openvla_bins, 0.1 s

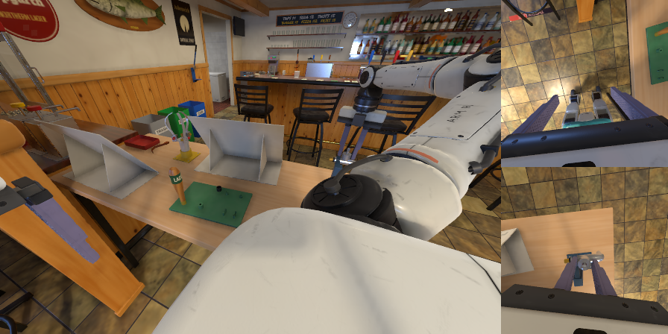R 369 -50 637, 0 83 55, 80 33 -50, 36. L -262 160 187, 0 82 57, 41 -52 75, 128. Base. Head -66 34. Camera 1394, 0 -82 -57

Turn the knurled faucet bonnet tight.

128 128 128 128 128 128 105 128 128 128 128 128 128 255 128 128 128 128 128
